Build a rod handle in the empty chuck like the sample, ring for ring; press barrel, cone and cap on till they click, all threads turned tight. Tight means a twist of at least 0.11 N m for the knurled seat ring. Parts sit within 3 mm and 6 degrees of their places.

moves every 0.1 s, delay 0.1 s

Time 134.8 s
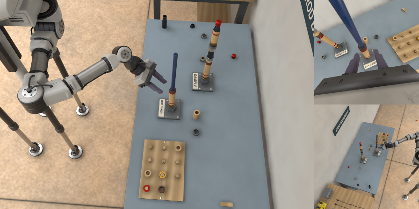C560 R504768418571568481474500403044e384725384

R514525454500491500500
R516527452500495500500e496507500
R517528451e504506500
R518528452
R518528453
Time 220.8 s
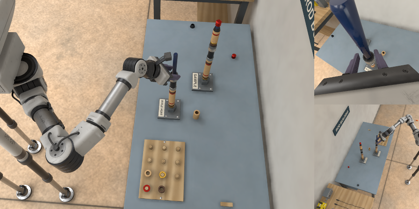C560 R516742423555568548565500424043e428713325

R499500501500469500500
R499500501499468500500
R498500501499464500500
R498501501500461499500
R497501501500459499500
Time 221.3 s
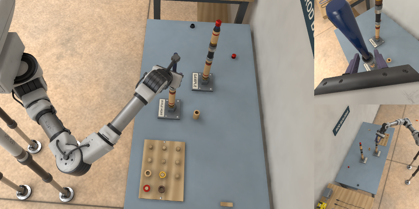C560 R515742423523568569595500468043e435729329

R497501501500458499500
R497500501499458500500
R497500500499460500486
R498500500499468499500
R498500500500479499500
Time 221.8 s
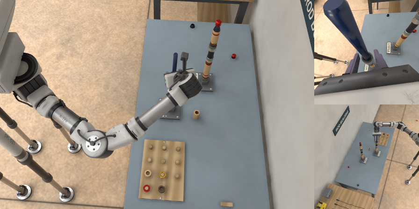C560 R514742423474568569594500535043e452730346

R500500500500496500500
R501500500500510500500
R502500499500525500500
R502500499500535500496
R502500499500541500500
